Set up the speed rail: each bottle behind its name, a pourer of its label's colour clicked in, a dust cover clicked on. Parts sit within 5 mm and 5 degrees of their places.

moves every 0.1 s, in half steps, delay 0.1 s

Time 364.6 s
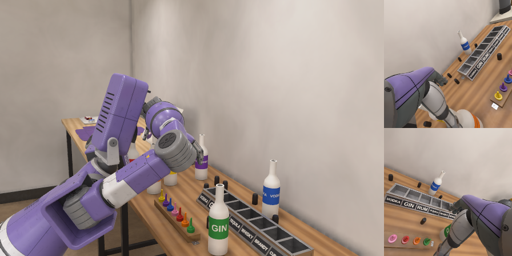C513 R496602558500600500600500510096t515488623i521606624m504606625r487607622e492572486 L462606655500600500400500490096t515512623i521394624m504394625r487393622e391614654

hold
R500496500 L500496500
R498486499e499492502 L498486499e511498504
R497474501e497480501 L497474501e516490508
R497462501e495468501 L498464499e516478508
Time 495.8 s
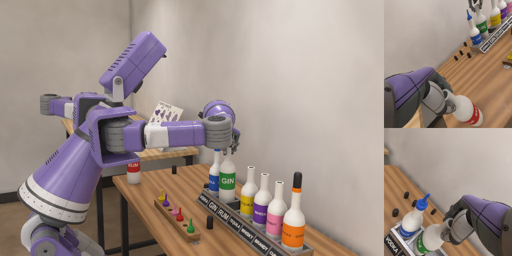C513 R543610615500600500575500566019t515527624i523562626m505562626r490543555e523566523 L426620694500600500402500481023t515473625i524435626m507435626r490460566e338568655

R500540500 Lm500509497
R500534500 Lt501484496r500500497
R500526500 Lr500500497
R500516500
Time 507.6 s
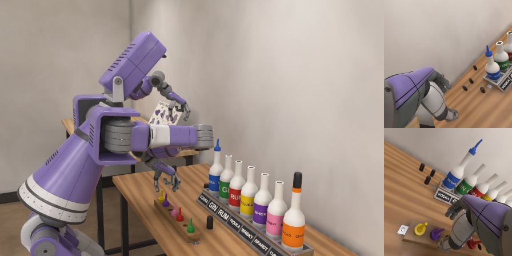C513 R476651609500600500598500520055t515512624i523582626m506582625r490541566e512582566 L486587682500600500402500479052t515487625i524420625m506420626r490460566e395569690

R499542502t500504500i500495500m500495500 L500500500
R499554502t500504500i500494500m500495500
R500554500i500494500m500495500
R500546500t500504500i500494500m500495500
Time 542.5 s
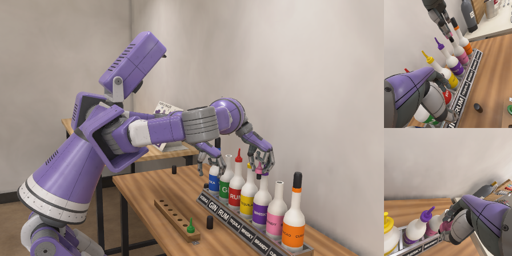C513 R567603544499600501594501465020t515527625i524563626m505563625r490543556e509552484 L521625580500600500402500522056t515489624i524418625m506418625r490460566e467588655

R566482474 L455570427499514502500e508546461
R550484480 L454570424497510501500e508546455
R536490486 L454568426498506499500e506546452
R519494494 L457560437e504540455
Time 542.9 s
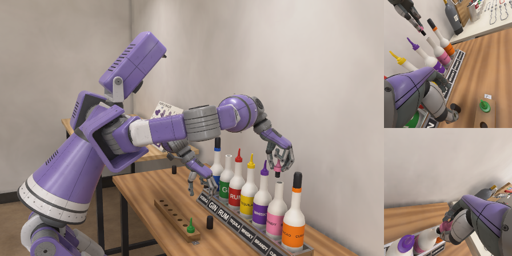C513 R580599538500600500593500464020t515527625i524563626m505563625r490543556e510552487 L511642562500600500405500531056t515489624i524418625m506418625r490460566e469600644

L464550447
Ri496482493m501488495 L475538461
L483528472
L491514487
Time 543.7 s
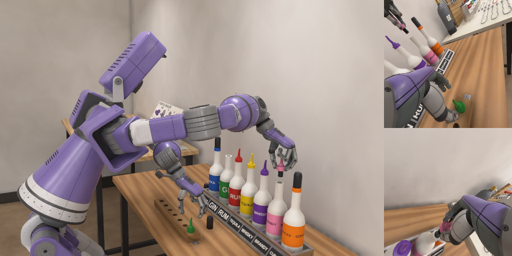C513 R581599538500600500593500464021t515526625i524562626m506563625r490543556e510551487 L504651553500600500405500531056t515489624i524418625m506418625r490460566e469607636

R499510497 L499512502t500495500i500505500m500505500
R499520497i497486495 L499526502t500495500i500505500m500505500
R499528497 L499542502t500495500i500505500m500505500
R498530499 L499554502t500496500i500505500m500505500
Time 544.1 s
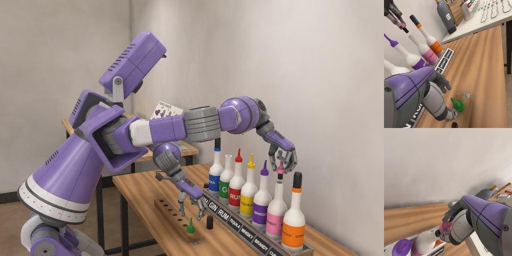C513 R581602537500600500593500464021t515526625i525562626m507564625r490543556e510552487 L504654553500600499405500531046t515484624i524423625m506423625r490460566e468608636

R500530500t503522493i497487495 L497554501t500496500i500505500m500505500
R500530500 L498548499t500496500i500505500m500505500e490516497
R500526500 L500532500t500496500i500505500m500505500
R500520500t503523493i497486495m499491496 L500520500t500496500i500505500m500505500
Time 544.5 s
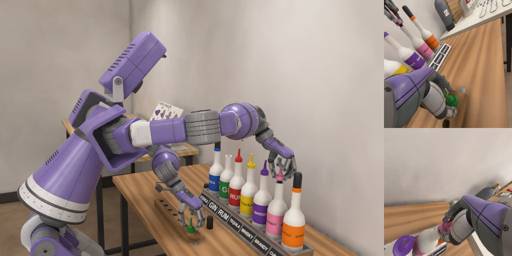C513 R581608537500600500593500464021t515526625i524562626m507564625r490543556e511555486 L504665553500600500405500531035t515479624i524429625m506429625r490460566e466613636

R500512500 L502510501t500496500i500505500m500505500
Lt500496500i500505500m500505500
Lt500495500i500505500m500505500
Lt500498500i500505500m500505500
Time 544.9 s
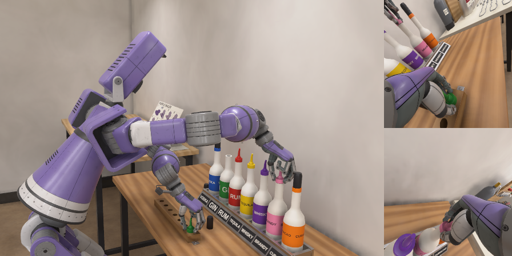C513 R581610537500600500593500464021t515526625i524562626m506563625r490543556e511556486 L504667553500600500405500531025t515476625i524436625m506436626r490460566e465614636

Rt503524492i497485495m500491496 L500500500t500495499i499502499m500502499
Lt501484496i498506498m500506497r500499498
R500506500t504528490i497483494m500489495 Lt502474492i498510496m500510495r500500497
R500518500t504529489i497482493m500488495 Lt503472490i498513495m500512494r500500497
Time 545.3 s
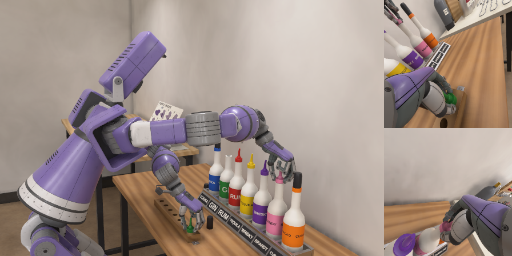C513 R581610537500600500593500464021t516526624i524563626m506563625r490543556e511556486 L504667553500600500405500531023t515474624i524436625m506437625r490459565e465614636

R501526498t504531489i497481493 Li498514495m499514494r500500497
R499534497t504532488m500487495 Lr500500497
R500536496t503532488m499487494 Lr500500497
Lr500499497
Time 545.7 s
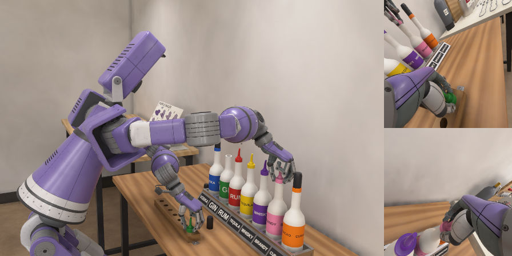C513 R581611538502600501593499464021t516526624i524562626m506563624r490543556e511556486 L503667553500600499405501531021t515473624i524436625m505437625r490460560e465614636

R502526496
R500512496 Lt502474491r500499497
R500502496
R502496496
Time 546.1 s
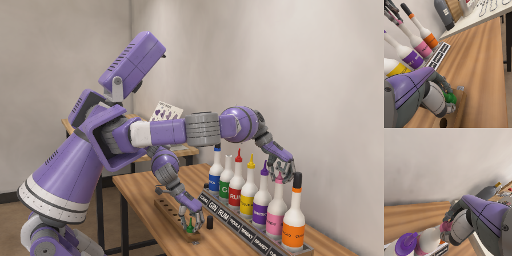C513 R581610538501600501593500464020t515526624i524562626m505562624r490543556e511556486 L504667553500600499405500531021t515473624i524436625m505437625r490458557e465614636

R502494496 Lr500499499
hold
R500496500
hold
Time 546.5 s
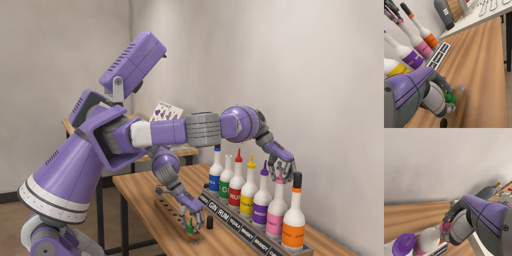C513 R581610537500600500593500464021t515526624i524562626m505563625r490543556e511556486 L504667553500600500405500531021t515473624i524436625m505437625r490457556e465614636

hold
hold
R499498502t501517495i499491497m500493497 L500488500
R500500500t500499500i500499500m500499500 L500474500
Ri500501500m500501500 L500462500
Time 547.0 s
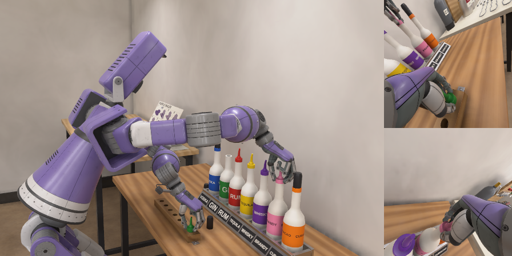C513 R581610537500600500593500464021t515526624i525562626m505563625r490543556e511556486 L504665553500600500405500531021t515473624i524436625m505437625r490457556e465613636

R498500499t500499500i499502500m500502500 L499458502
Rt500499500i499502500m500502500 L505456509
R500498500t500498500i500503500m500502500 L513454520e512470517
R500484500t500494500i500511499m500509500r500498504 L520452532e509464527
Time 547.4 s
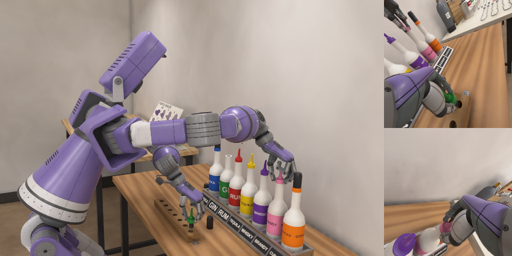C513 R581610537500600500593500464027t515524624i524565626m505566625r490543556e511556486 L504656554500600500405500531021t515473624i524436625m505437625r490457556e467610637

R500466500t500489500i500516499m501514500r500499505 L527446544500498500500e505462536
R499452502t500491500r500499505 L533436556e501458543
R498448499i500506500r500499506e496476503 L538430563502498501500e499452548
R495448496500496500500 L543424568502498501500e495450547
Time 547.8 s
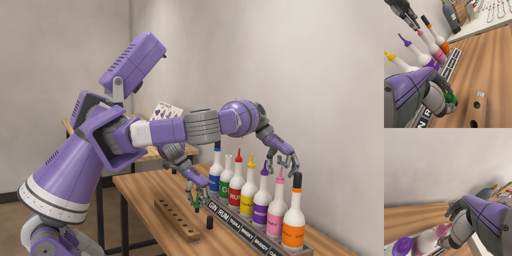C513 R581601537500600500593500464051t515513625i524581625m506579625r490541562e510553486 L512642566500600500405500530021t515473624i524436625m505437625r490457556e468599647

R490450493500490500500m500501500r500499504 L545422568500498500500e492446547
R485460486499484502500 L544420570
R481470480500478500500e480516464 L544420570500498500500
R476478471500472500500e475528455 L542424569
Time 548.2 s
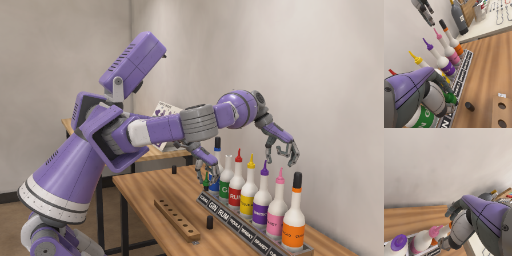C513 R578593535500600500596500472052t515513624i524581626m506580625r490540566e508551484 L519628579500600500404500529021t515473624i524436625m505437625r490457556e466591654

R473482465500466500500t500501500e466532446 L545422571
R468486465500464500500e465530449 L545424571
R466494470500464500500e465532454 L544430570
R460494476501464503500e465530458 L547436576
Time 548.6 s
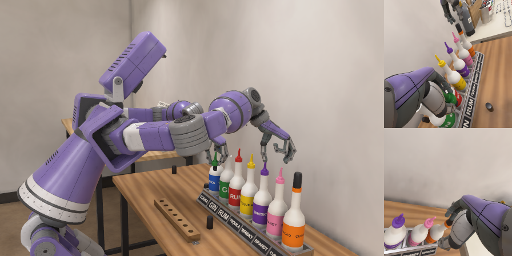C513 R572590528500600500600500496052t515513624i524580626m506580625r490540566e502557473 L529611594500600500404500529021t515473624i524436625m505437625r490457556e464581661

R456490485501466503500e467526464 L548446575500498500500
R455488492500470500500 L545458568
R459488498500474500500 L538470559500498500500
R467488499499480502500 L531480546
